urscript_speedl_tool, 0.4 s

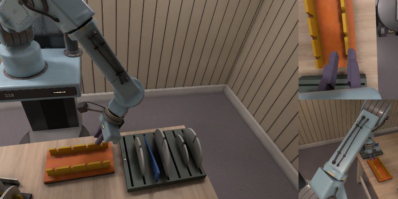R -110 559 435, -48 86 -16, -32 0 95, 18. Camera 641, 7 66 75, 99 -10 0

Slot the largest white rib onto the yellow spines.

speedl(in_tool([-0.051, -0.035, -0.090, 0.37, 0.00, -0.62]), a=5)
rq_move(191)
